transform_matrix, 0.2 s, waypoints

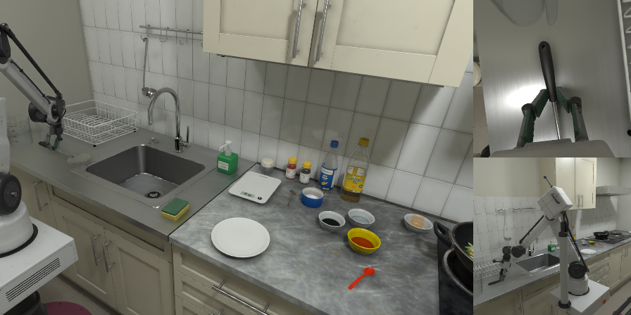R 504 413 887, 1 34 -94, 100 -1 1, 19. Base. Camera -351 -1033 1571, 81 39 -44, 46 -89 6
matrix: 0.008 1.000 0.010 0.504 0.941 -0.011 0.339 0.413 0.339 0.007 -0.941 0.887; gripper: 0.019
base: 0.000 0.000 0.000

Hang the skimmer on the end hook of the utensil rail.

matrix: 0.013 1.000 0.006 0.504 0.945 -0.014 0.327 0.413 0.327 0.002 -0.945 0.897; gripper: 0.014
